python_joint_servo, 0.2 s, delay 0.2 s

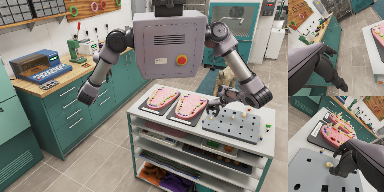R joints -34 33 107 58 -41 -51, 249 -350 66, 1 0 -100, 73 68 1, 20, tips 15 22 124, 23 71 126, 5 44 74, -11 40 66, -27 38 59. L joints -6 35 124 25 -76 19, 445 380 298, 0 0 -100, -100 0 0, 96, tips 15 12 123, 26 -105 124, 5 -106 125, -16 -106 122, -40 -102 103. Torso joints 702. Base. Camera -872 98 922, 85 2 -52, -1 -100 -5
right.servo_j([-0.601, 0.577, 1.867, 1.019, -0.720, -0.889])
right.gripper.move(0.020)
right.move_thumb(0.015, 0.022, 0.124)
right.move_index(0.023, 0.071, 0.126)
right.move_middle(0.005, 0.044, 0.074)
right.move_ring(-0.011, 0.040, 0.066)
right.move_little(-0.027, 0.038, 0.059)
left.servo_j([-0.112, 0.611, 2.161, 0.443, -1.329, 0.335])
left.gripper.move(0.096)
left.move_thumb(0.015, 0.012, 0.123)
left.move_index(0.026, -0.105, 0.124)
left.move_middle(0.005, -0.106, 0.125)
left.move_ring(-0.016, -0.106, 0.122)
left.move_little(-0.040, -0.102, 0.103)
torso.move(0.702)
base.move(0.000, 0.000, 0.000)

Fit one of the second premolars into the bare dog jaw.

right.servo_j([-0.555, 0.532, 1.793, 1.028, -0.743, -0.951])
right.gripper.move(0.011)
right.move_thumb(0.015, 0.027, 0.124)
right.move_index(0.022, 0.063, 0.126)
right.move_middle(0.005, 0.044, 0.073)
